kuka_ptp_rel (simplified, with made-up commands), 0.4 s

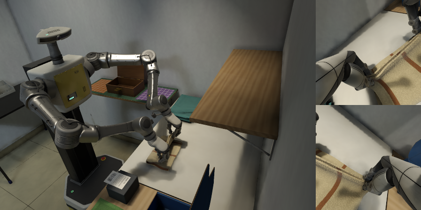R joints 72 34 -88 86 49 -61 81, 732 -61 78, -14 0 -99, 99 1 -14, 1, tips 17 41 135, 26 57 137, 6 59 136, -12 52 132. L joints 82 44 -108 95 49 -48 92, 711 143 71, -14 0 -99, -99 0 14, 0, tips 17 -39 135, 26 -54 136, 10 -57 137, -11 -51 131. Torso joints 726. Base. Camera 1159 -753 904, -44 74 -52, 88 46 -10

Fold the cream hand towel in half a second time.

R: PTP_REL {A1 0.20, A2 -1.47, A3 -0.04, A4 -3.44, A5 2.66, A6 0.77, A7 -2.62}
R: GRIP(0.0)
L: PTP_REL {A1 0.80, A2 -1.42, A3 -1.40, A4 -2.67, A5 3.36, A6 1.97, A7 -1.78}
L: GRIP(0.0)
